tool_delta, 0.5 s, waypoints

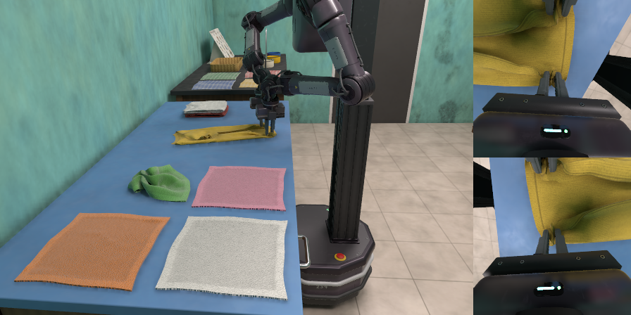R 101 507 1500, 2 99 -14, -99 0 -13, 12. L 117 506 1386, -2 99 14, 99 0 12, 11. Base. Camera 1285, -2 41 91, 100 4 0

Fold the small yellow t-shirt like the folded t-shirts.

R500505502500500500494 L499496503500500500489 B500500500
